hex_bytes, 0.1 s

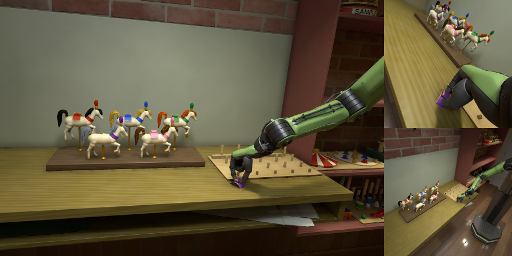R 187 386 859, -4 100 4, -68 -5 73, 5, tips 16 33 125, 16 63 126, 6 44 74, -10 40 66. Base. Camera 412, 2 25 97, 100 -7 0

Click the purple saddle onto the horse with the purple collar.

7FF805800800800800FF6800800800800800800800800800800800800800800800
